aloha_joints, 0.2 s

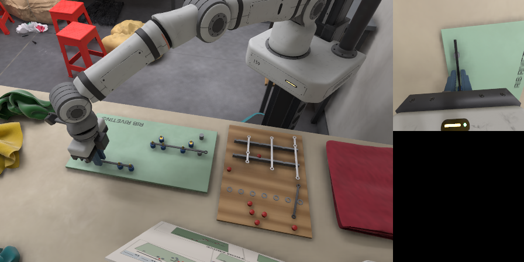R joints 5 76 34 0 70 47, 815 -61 39, 0 0 -100, -78 -63 0, 11. Torso joints 525. Base. Camera 869 408 650, -42 -47 -77, -76 65 2
[0.080, 1.330, 0.590, 0.000, 1.223, 0.814, 0.10, 0.525, 0.000, 0.000, 0.000]

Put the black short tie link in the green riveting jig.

[0.080, 1.324, 0.592, 0.000, 1.226, 0.814, 0.10, 0.525, 0.000, 0.000, 0.000]
